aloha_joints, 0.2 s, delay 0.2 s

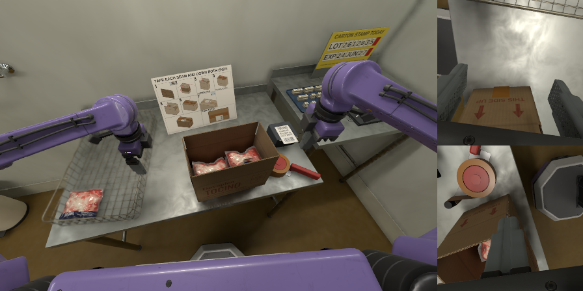R joints 106 75 90 124 -34 -125 3, 403 -288 327, 0 0 -100, -100 0 0, 0. L joints 107 60 73 119 -52 -105 -1, 440 228 247, 0 4 -100, 100 -2 0, 94. Torso joints 827. Base. Head -4 54. Camera 123 -5 733, 58 -4 -81, -7 -100 0
[1.874, 1.049, 1.277, 2.074, -0.903, -1.825, -0.018, 1.00, 1.843, 1.315, 1.572, 2.160, -0.594, -2.184, 0.058, 0.00, 0.827, 0.000, 0.000, 0.000, -0.069, 0.944]

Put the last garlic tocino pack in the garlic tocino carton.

[1.818, 1.441, 1.196, 2.086, -1.072, -1.760, -0.436, 1.00, 1.843, 1.315, 1.572, 2.160, -0.595, -2.184, 0.058, 0.00, 0.827, 0.000, 0.000, 0.000, -0.068, 0.944]
